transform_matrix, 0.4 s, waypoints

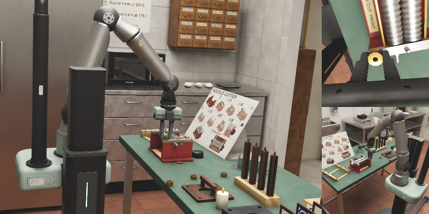R 18 -375 962, 0 0 -100, -17 -99 0, 23. Camera -1562 328 1407, 90 -38 -18, -38 -92 7
matrix: 0.985 -0.172 0.001 0.018 -0.172 -0.985 0.002 -0.375 0.001 -0.003 -1.000 0.962; gripper: 0.023

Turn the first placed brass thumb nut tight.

matrix: 0.460 -0.888 0.003 0.018 -0.888 -0.460 0.001 -0.375 0.001 -0.003 -1.000 0.962; gripper: 0.000
